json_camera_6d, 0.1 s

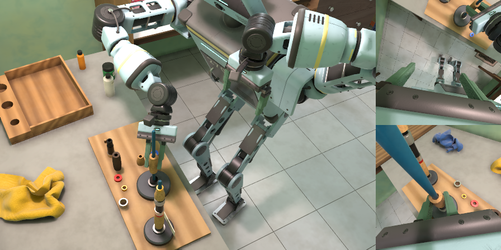R -103 117 1111, -14 99 6, -99 -14 3, 27. L 149 -74 1012, -7 65 75, -66 -60 46, 110. Base. Camera 1061, 7 -65 -75
{"right": {"position": [-0.103, 0.117, 1.111], "rotation": [-0.037, 0.057, -0.998, -0.990, -0.140, 0.029], "gripper": 0.027}, "left": {"position": [0.149, -0.074, 1.012], "rotation": [-0.750, 0.465, -0.470, -0.658, -0.598, 0.458], "gripper": 0.110}, "base": [0.000, 0.000, 0.000]}

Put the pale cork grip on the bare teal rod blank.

{"right": {"position": [-0.105, 0.139, 1.137], "rotation": [-0.037, 0.058, -0.998, -0.990, -0.140, 0.028], "gripper": 0.000}, "left": {"position": [0.148, -0.074, 1.012], "rotation": [-0.750, 0.466, -0.470, -0.658, -0.598, 0.458], "gripper": 0.110}, "base": [0.000, 0.000, 0.000]}
